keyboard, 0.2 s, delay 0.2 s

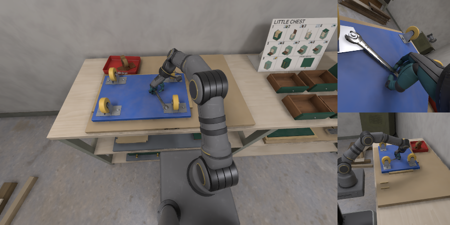R -66 543 477, -3 100 -2, -91 -3 -40, 9, tips 14 24 91, 14 55 92, 5 36 62. Base. Camera 592, 0 84 54, 100 0 0

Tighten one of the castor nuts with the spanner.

> d2 w1 e1 x3
